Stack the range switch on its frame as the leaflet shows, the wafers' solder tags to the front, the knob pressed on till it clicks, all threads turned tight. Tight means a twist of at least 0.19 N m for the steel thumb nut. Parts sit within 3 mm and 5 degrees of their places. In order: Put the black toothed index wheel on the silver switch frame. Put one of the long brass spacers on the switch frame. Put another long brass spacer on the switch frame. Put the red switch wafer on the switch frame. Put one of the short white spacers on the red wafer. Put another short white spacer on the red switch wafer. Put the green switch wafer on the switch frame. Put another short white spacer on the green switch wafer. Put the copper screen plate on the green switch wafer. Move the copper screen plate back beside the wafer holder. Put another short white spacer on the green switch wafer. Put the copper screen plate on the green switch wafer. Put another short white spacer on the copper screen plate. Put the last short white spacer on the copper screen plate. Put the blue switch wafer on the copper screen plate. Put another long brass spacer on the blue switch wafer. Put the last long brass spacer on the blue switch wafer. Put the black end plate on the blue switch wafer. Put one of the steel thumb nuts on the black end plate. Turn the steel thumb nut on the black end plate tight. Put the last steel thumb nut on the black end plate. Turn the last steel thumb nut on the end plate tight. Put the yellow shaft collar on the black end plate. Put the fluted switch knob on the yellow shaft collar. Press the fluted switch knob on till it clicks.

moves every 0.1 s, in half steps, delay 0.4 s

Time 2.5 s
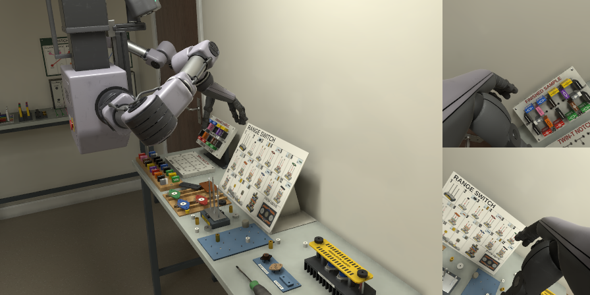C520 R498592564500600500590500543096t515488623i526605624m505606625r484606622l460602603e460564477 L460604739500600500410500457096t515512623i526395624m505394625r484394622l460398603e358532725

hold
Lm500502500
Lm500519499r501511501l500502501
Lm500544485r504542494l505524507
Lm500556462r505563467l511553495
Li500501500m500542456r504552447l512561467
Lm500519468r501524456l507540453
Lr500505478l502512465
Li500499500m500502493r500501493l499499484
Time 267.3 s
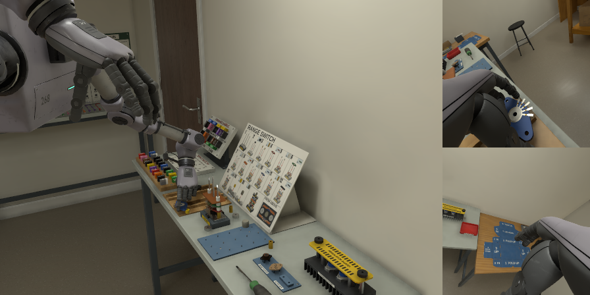C520 R462539398500600500599500490096t515488623i526605624m505606625r484606622l460602603e384510343 L454683612483598496482501598052t515499624i525408625m505457574r489460566l473462559e414587598

Lt501487500i499512500
Lm500500497r500500497
Li499512500m500500497r500500497l500500498
Lm500500497l500500498
Lm500500497r500500497l500500498
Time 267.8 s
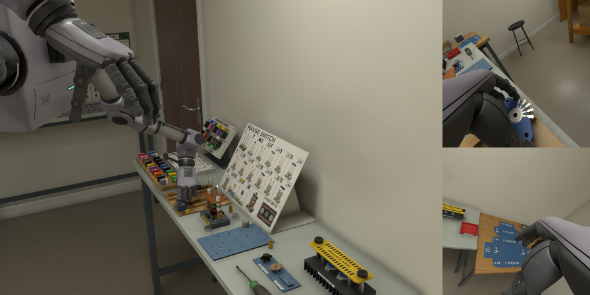C520 R462539398500600500599500490096t515488623i526605624m505606625r484606622l460602603e384510343 L454683612483598496482501598045t514495624i524413626m505457573r489460565l473462559e414587598

L500498500
L499488501m500500497r500499497l500499498
L501474501
L509462497499502501500
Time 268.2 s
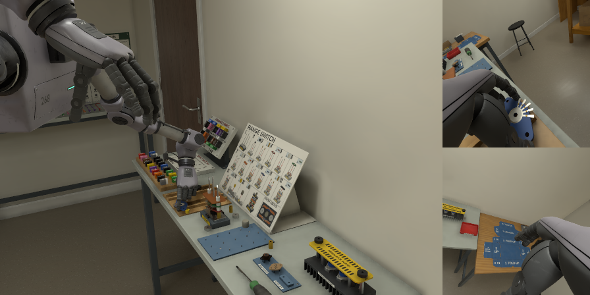C520 R462539398500600500599500490096t515488623i526605624m505606625r484606622l460602603e384510343 L454683612483598496482501598044t514494624i524414626m505456569r489460561l473462555e414587598

L522452491498502504500t502488500m500499498r500499498l500499498
L534438484497504506500
L544424480496504507500
L552416476497504508500
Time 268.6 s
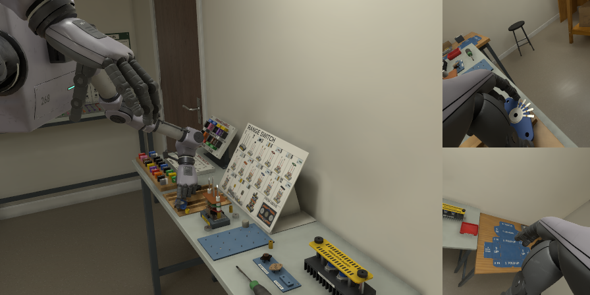C520 R462539398500600500599500490096t515488623i526605624m505606625r484606622l460602603e384510343 L454681612483598496482501598044t514494624i524414626m505456566r488459558l473461553e411585600

L556412472497504508500
L556414469497504506500
L558418468497504503500
L555426465500502500500
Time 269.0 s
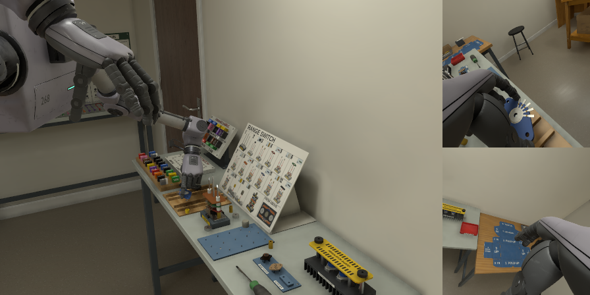C520 R462539398500600500599500490096t515488623i526605624m505606625r484606622l460602603e384510343 L460668609479598495485502599044t514494624i524414626m505455564r488458556l472460551e410579605

L555436459502500496500
L552460451502494490500
L547490450503488489500
L535508456502484490500
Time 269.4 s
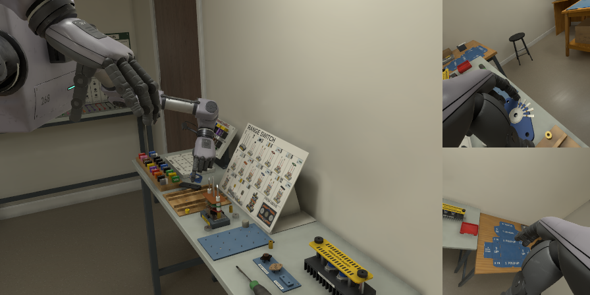C520 R462539398500600500599500490096t515488623i526605624m505606625r484606622l460602603e384510343 L472649602475597495488502599044t515494624i524414626m505455564r488458556l472460551e414574609

L528512468500486494500
L515510483500492497500
hold
hold
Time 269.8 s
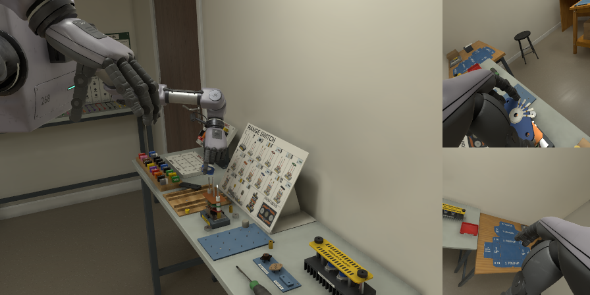C520 R462539399500600500599500490096t515488623i526605624m505606625r484606622l460602603e384510343 L482640594479598496486501599044t515494624i524414626m505455564r488458556l472460551e416573609

L500500500
hold
hold
hold
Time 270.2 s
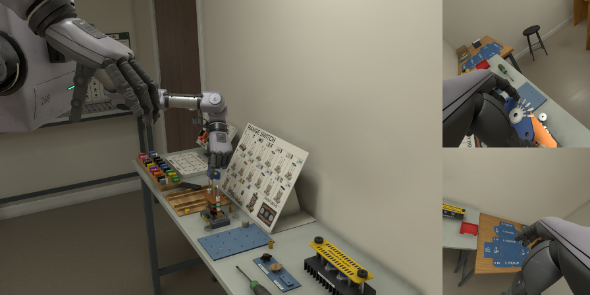C520 R462539398500600500599500490096t515488623i526605624m505606625r484606622l460602603e384510343 L487642588483598495478501598044t515494624i524414626m505455564r488458556l472460551e416576607

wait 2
L499502501500500497500
L497504503500498494500
L497506503500498494500
L497506503500500494500
L497506503500500494500
L496508504500498494500
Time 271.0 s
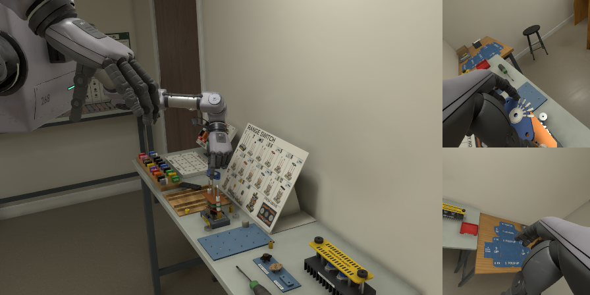C520 R462539398500600500599500490096t515488623i526605624m505606625r484606622l460602603e384510343 L487643588484599495478501598044t515494624i524414626m505455564r488458556l472460551e415576607

L497512500
L499518499499500499500
L500522500
L500524500
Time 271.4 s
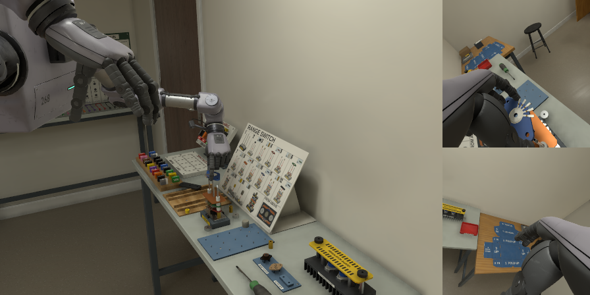C520 R462539398500600500599500490096t515488623i526605624m505606625r484606622l460602603e384510343 L487644589488599495477502597044t515494624i524414626m505455564r488458556l472460551e413574609

L501522499
L500516500
L500508500
hold
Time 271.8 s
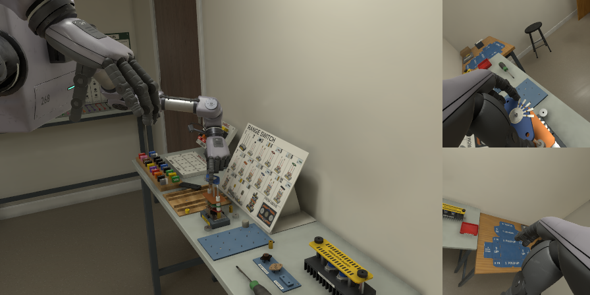C520 R462539398500600500599500490096t515488623i526605624m505606625r484606622l460602603e384510343 L486648589490599495477503597044t515494624i524414626m505455564r488458556l472460551e413576608

hold
hold
hold
L500512500t502490500i499509499m500499499r500499499l500499500
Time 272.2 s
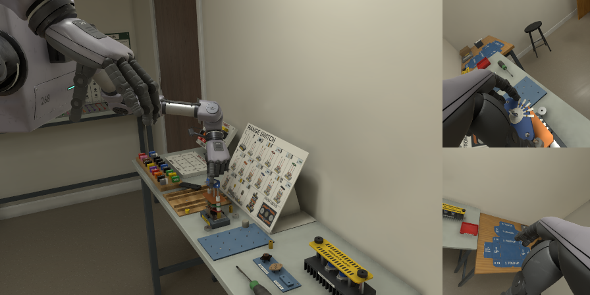C520 R462539398500600500599500490096t515488623i526605624m505606625r484606622l460602603e384510343 L486651589490599495477503597044t515494624i524414626m505455564r488458556l472460551e413579605

L500524500t501492500i499507499r500499500
L500534497t501494500i499505499m500500501l500500501
L500538500t501496500i499504500m500501502r500501502
L500534500t501496500i499503500m500501503r500501503l500501502
L500524500t501497500m500501503r500501504l500501503
Li499503500m500501504r500501504l500501503
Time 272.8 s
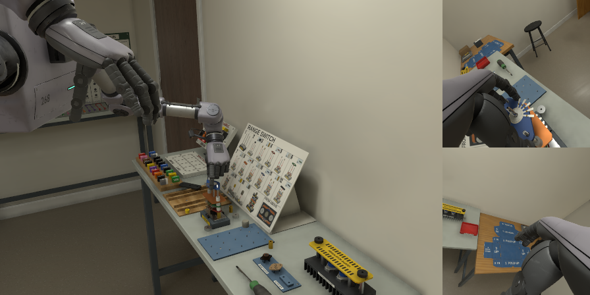C520 R462539398500600500599500490096t515488623i526605624m505606625r484606622l460602603e384510343 L486653589490599495477503597045t515494624i524414626m505455563r488457556l472460551e414581603

L500504500t500498500i500502500l500501503
Lm500500503r500501502
Lm500500502r500501502l500501502
Lt500498500i500502500r500500501
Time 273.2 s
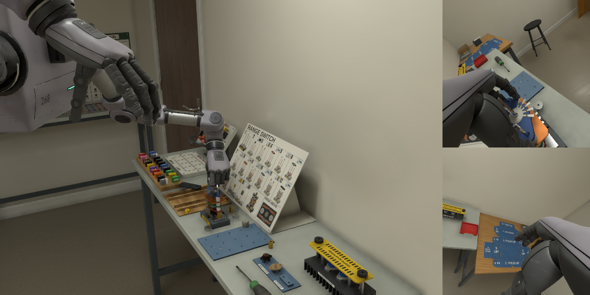C520 R462539398500600500599500490096t515488623i526605624m505606625r484606622l460602603e384510343 L486660589490599494477503597046t515495624i524413625m505456566r488458559l472461553e416586599

Lt500499500i500501500m500500499l500500499
Lt500501500i500499500r500499499
hold
Lt500501500i500499500r500500499
Lt500501500i500499500
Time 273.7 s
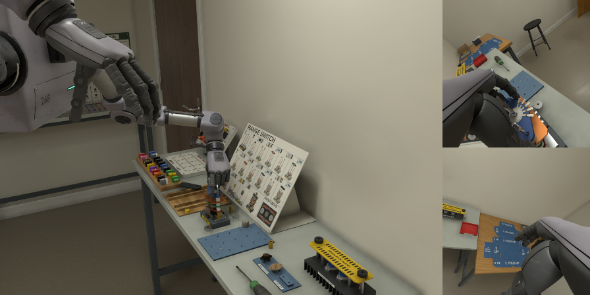C520 R462539398500600500599500490096t515488623i526605624m505606625r484606622l460602603e384510343 L486661589490599495477503597046t515496624i524412625m505456569r489459562l473462556e416586599

Lt500503500i500497500
Lt500504500i500496500
Lt500502500
hold
L500496500
L503482500
L507466502
L511448503l500500501
